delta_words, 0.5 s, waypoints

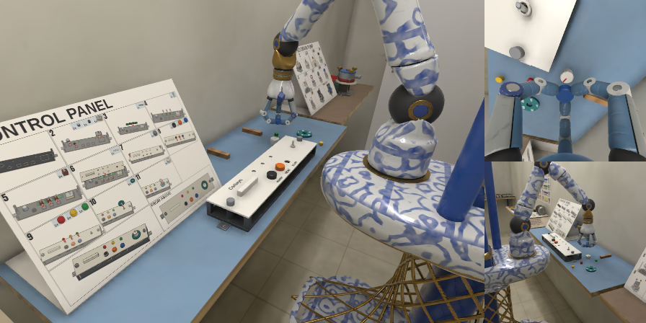R 131 354 933, -1 100 1, -80 -1 59, 21, tips 0 -19 132, 16 9 131, -15 9 132. Base. Camera 433, 2 48 88, 100 -3 0

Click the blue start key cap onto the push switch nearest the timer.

R right 5 down 3 near 150 cw 4 close 15t500505497i491495494m509495494 B500500500
